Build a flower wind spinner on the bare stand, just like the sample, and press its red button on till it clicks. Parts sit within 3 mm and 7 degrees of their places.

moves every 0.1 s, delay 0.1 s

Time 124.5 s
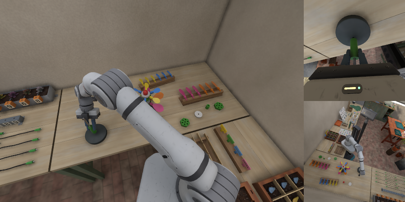C552 R413682330501586450600500501023e472575313 E511553

R501506500
hold
hold
R501500499500500499511
hold
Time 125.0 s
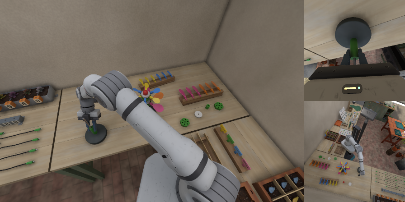C552 R413684330501586450600500501023e471578314 E511553

hold
hold
R500499500
hold
R500494500
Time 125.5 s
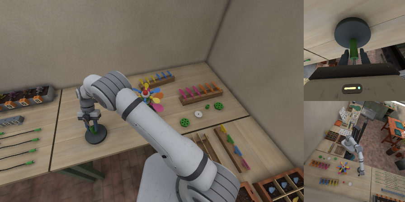C552 R413684330501586450600499501034e471578314 E511553

R500486500
R500479501
R500477502
R501472508500500500538
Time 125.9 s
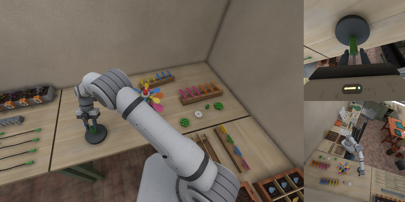C552 R413679330501586450600499501034e472574313 E511553

R503464518
R509456525500499501500
R518452528
R529454528500498500500
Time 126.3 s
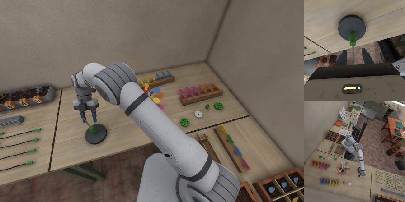C552 R415664336501587450600500501051e477568314 E511553

R542461525
R551472519501498500500
R558481513501497500500
R562490507500496499500
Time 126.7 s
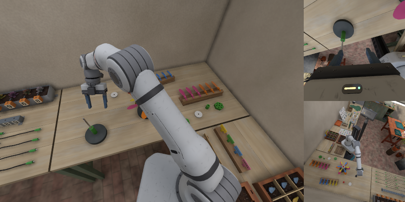C553 R432647347502587451600500504072e489557315 E511553

R564498503500496499500
R564502501501497500500
R564503501501497500500
R564503501501497499500
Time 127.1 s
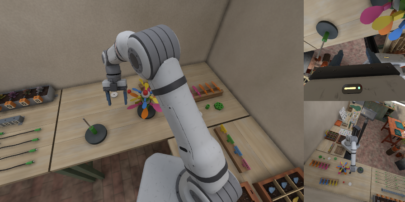C553 R459645350504587451600500509072e503545314 E511553

R564503501501497499500
R564503500501496499500
R565503500501496500500
R564504501501496500500
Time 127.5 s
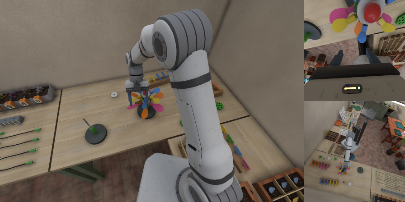C552 R487646350506588453599500513072e516538313 E511553

R564504501500497499500
R564504501500497499500
R564505501501496500500
R563510501501496500500
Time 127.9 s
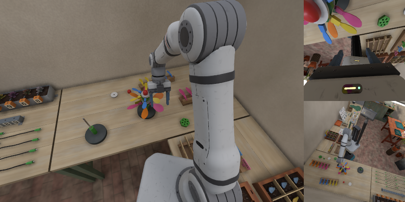C553 R515648351508588454598500517072e529534313 E511553

R561517501501497499500
R556528502501497499500
R549538501
R540548501501498500500
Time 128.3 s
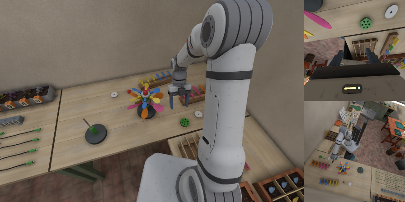C552 R541655352510589455598500522072e540535316 E511553

R529555501
R518555500
R509549500500499499500
R504539500
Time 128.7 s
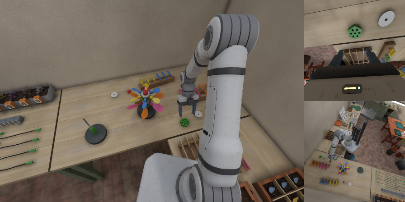C553 R554677352510589456597500524072e546546329 E511553

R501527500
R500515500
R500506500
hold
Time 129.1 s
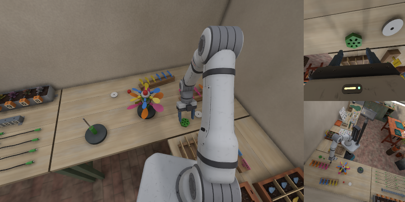C553 R555690352511589455597500524072e547555337 E511553

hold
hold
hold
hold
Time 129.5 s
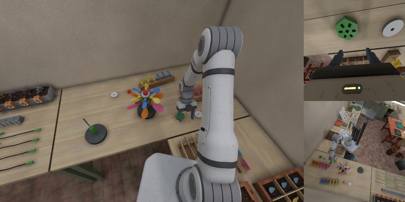C552 R555690353511589456597500524072e547555337 E511553

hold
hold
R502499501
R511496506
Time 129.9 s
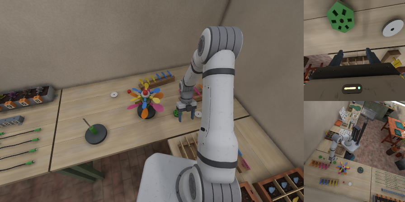C552 R555690352511589456597500524072e547555337 E511553

R523494512500501500500
R539495519500502500500
R550497525500503500500
R555499528500503500500
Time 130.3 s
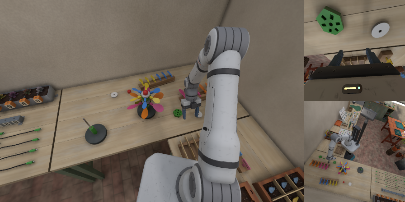C552 R565688358511589456597500523072e554556337 E511553

R557500529500503500500
R557501529500503500500
R558501529501503499500
R557501529501503499500
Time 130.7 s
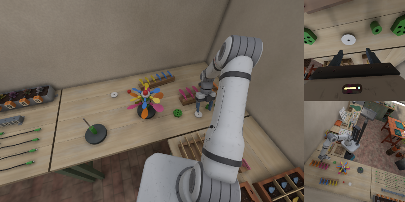C552 R589688370508589455598500518072e568564340 E511553

R555502528500503500500
R549503525500502500500
R541504520500502499500
R528504514
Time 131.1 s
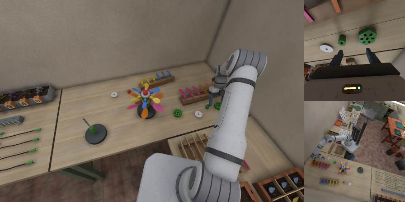C553 R612688382506589455599501514072e581578342 E511553

R517505509
R508503505501500500500
hold
hold
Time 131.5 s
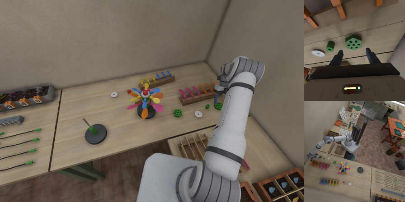C553 R621690387506589455599500512072e585586344 E511553

hold
R500500500
hold
hold
R499510499500501500500
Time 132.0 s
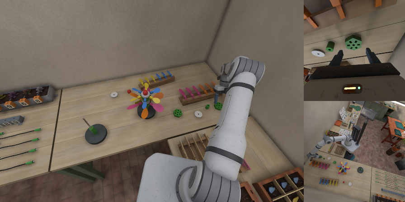C552 R621690387506589455599500512072e585585344 E511553

R499521499
R499524500500501500500
R500519500
R499510499
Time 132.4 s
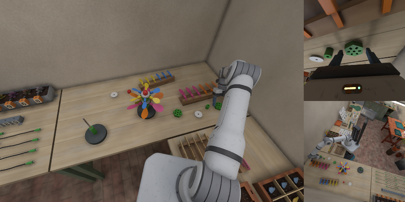C553 R621698387505589455599500511072e586590345 E511553

R500503500
hold
hold
hold
R500500499500500500476
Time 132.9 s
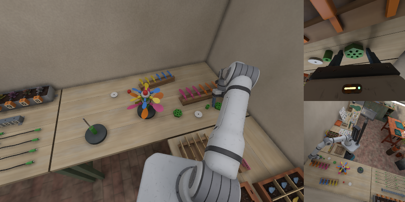C553 R621700387505589455599500511072e586592345 E511553

hold
hold
R500499500
hold
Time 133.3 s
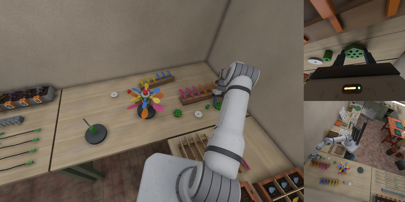C553 R621700387505589455599500511055e586592345 E511553

hold
R500493500
R499480500500500500490
R494464499
R487451497
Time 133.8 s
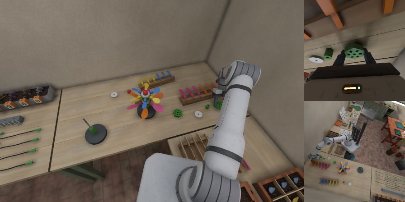C553 R621696386505589455599500511055e586589345 E511553

R476448495
R464451493499499500500
R454459491
R448467489499499500500
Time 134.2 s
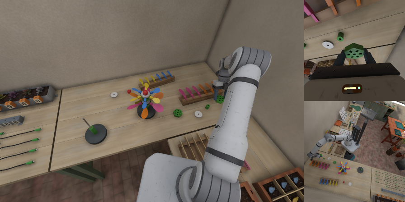C552 R611675385506589455599499512055e578571340 E511553

R444473488500499500500
R441478488500498500500
R440482488
R439484488499499501500
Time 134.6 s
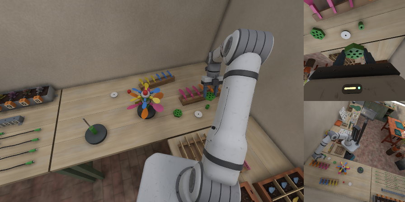C552 R587663379507589456599499514055e564555334 E511553

R440485488499499501500
R439485488500499501500
R439485488500499500500
R439485488500499500500
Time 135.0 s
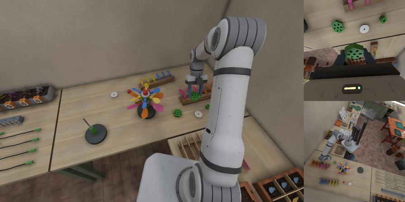C553 R561656374508589455599499516055e551546328 E511553

R440485489500498501500
R440485489
R439485488499499501500
R439484488499499500500
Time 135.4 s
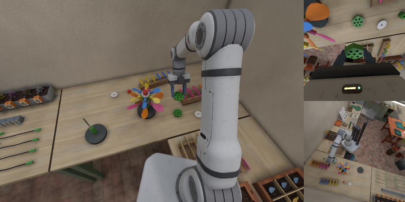C552 R535650368509589456598499518055e538540322 E511553

R440485488500499500500
R440485488500499501500
R439485489500498501500
R439485489
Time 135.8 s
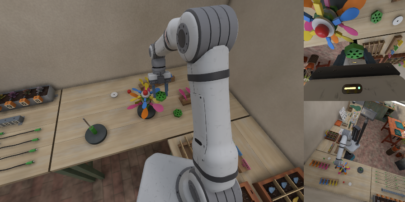C552 R509643363510589456598499520055e526537317 E511553

R439485489500499500500
R440485488499499500500
R440485488499499501500
R439485489500498501500
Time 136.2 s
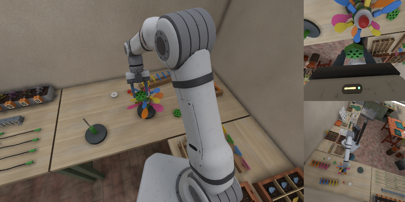C552 R483637357511589456597499523055e514538313 E511553

R439485489
R440485488500499500500
R440485488500499500500
R440486488500499501500
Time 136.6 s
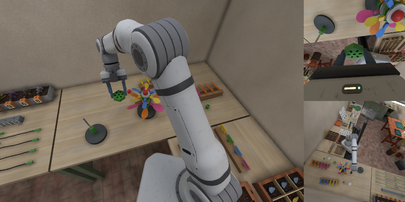C552 R456630352512589456597499525055e502542310 E511553

R439489488499498501500
R439494489
R440505489500499500500
R444517489500499500500
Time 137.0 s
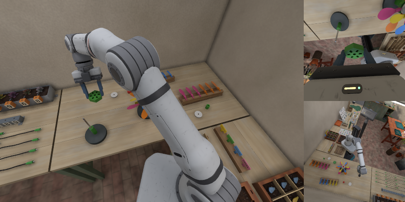C552 R430625346513589456596499528055e488552310 E511553

R456528491500499501500
R473536495
R488534498
R496525499
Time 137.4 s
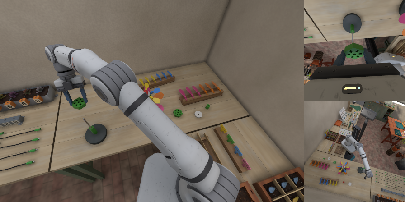C552 R411636342514589457596499529055e475568311 E511553

R499515500500500500500
hold
hold
R501500500
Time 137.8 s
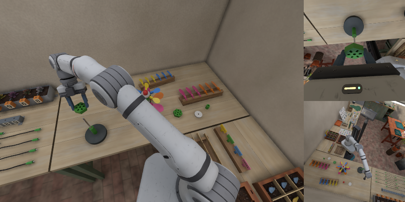C552 R410643342514589456596500529055e474571312 E511553

hold
hold
hold
R503501492
R505502484
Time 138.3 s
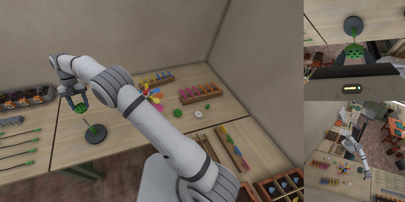C552 R410643342513589457596500529055e474571312 E511553

R507502478501500500500
R507503478
R506504483
R504505489
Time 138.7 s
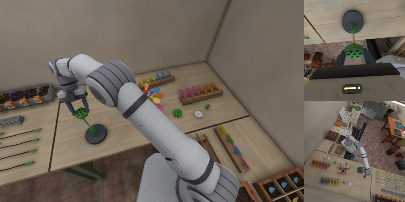C552 R413645334513589457596499529055e476563307 E511553

R502506495
R500507498
R500510500
R500513500
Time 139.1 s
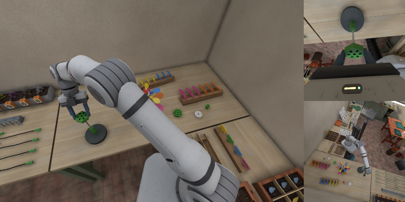C552 R414648331514589457596499529055e476562306 E511553

R501523500
R501532500
R501538500
R501539500
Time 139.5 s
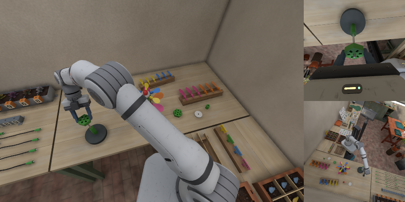C552 R413657331513589457596500529055e474565307 E511553

R501535500501500500500
R501529500
R502520500
R502513500
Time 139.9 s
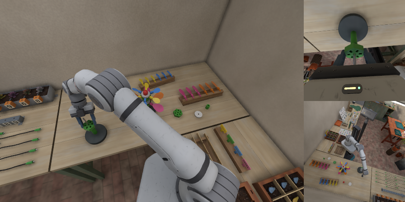C552 R413672331513590458596500529055e471572309 E511553

R502507500
hold
hold
R502500500500500499510
hold
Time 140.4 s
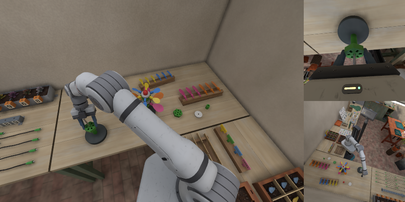C552 R413675331513590458596500529055e470574310 E511553

hold
R501500500
R499498500
R499491500
